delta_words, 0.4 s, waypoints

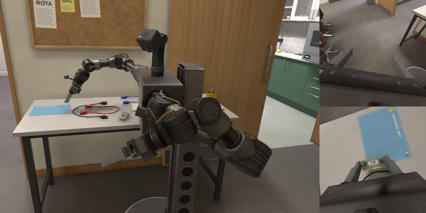R -631 570 1610, -54 83 -12, -22 0 98, 67. L -108 379 595, -84 54 9, 29 30 91, 110. Base. Camera 667, 1 35 94, 100 -4 0

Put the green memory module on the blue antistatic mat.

R left 97 down 30 away 15 cw 3 close 6 L right 0 B500500500
